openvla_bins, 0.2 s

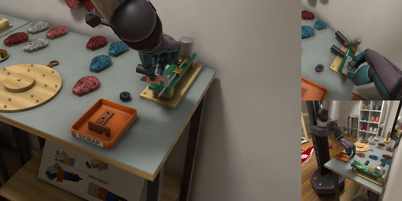R 8 -63 775, 1 72 69, 43 -63 65, 1, tips 15 39 123, 24 54 125, 6 55 125, -10 42 56, -22 42 50. Base. Camera 519, 4 -80 -60

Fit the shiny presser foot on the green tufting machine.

127 132 130 138 133 127 0 128 128 128 128 128 128 128 128 128 128 128 128 128 128 128 128 128 128
